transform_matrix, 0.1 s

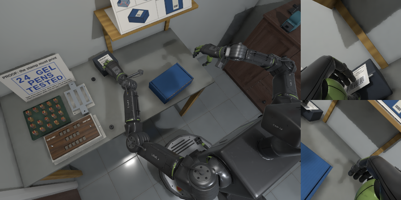R 509 -203 914, 18 5 -98, 95 23 18, 56, tips 15 11 124, 21 82 125, 4 83 125, -12 82 121, -27 85 109. L 769 236 823, 61 7 -79, -78 -12 -61, 22, tips 15 -28 125, 21 -65 126, 4 -65 125, -12 -66 122, -27 -68 109. Base. Camera 179 386 1668, 31 -26 -91, -53 -85 6
right matrix: -0.239 0.955 0.177 0.509 0.971 0.235 0.046 -0.203 0.002 0.183 -0.983 0.914; gripper: 0.056; thumb: 0.015 0.011 0.124; index: 0.021 0.082 0.125; middle: 0.004 0.083 0.125; ring: -0.012 0.082 0.121; little: -0.027 0.085 0.109
left matrix: 0.139 -0.780 0.610 0.769 -0.990 -0.119 0.074 0.236 0.014 -0.614 -0.789 0.823; gripper: 0.022; thumb: 0.015 -0.028 0.125; index: 0.021 -0.065 0.126; middle: 0.004 -0.065 0.125; ring: -0.012 -0.066 0.122; little: -0.027 -0.068 0.109
base: 0.000 0.000 0.000

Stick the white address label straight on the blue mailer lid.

right matrix: -0.239 0.955 0.176 0.509 0.971 0.235 0.046 -0.203 0.002 0.182 -0.983 0.914; gripper: 0.057; thumb: 0.015 0.012 0.124; index: 0.021 0.083 0.126; ring: -0.012 0.083 0.121; little: -0.028 0.085 0.109
left matrix: 0.139 -0.780 0.610 0.779 -0.990 -0.118 0.074 0.236 0.014 -0.614 -0.789 0.823; gripper: 0.012; thumb: 0.015 -0.034 0.125; index: 0.021 -0.059 0.126; middle: 0.004 -0.061 0.126; ring: -0.012 -0.060 0.122; little: -0.027 -0.063 0.109
